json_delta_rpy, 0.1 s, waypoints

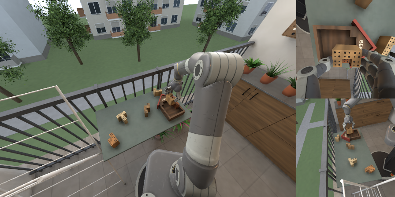R 631 44 148, 0 0 -100, 82 58 0, 77, tips 0 -48 177, 30 52 179, 0 53 178, -30 58 178. Base. Camera 17 169 806, 64 10 -76, 16 -99 0

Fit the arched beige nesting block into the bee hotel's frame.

{"arm": {"position": {"x": 0.2, "y": 0.0, "z": -14.6}, "rotation": {"roll": -0.6, "pitch": -0.2, "yaw": 0.6}, "grip": 0.41, "thumb": {"thumb_x": 0.0, "thumb_y": 18.7, "thumb_z": -3.1}, "index": {"index_x": 0.0, "index_y": -13.9, "index_z": -1.1}, "middle": {"middle_x": 0.0, "middle_y": -14.1, "middle_z": -1.0}, "ring": {"ring_x": 0.0, "ring_y": -0.3, "ring_z": 0.0}}, "base": {"forward": -0.7, "left": 0.0, "turn_left": 0.0}}
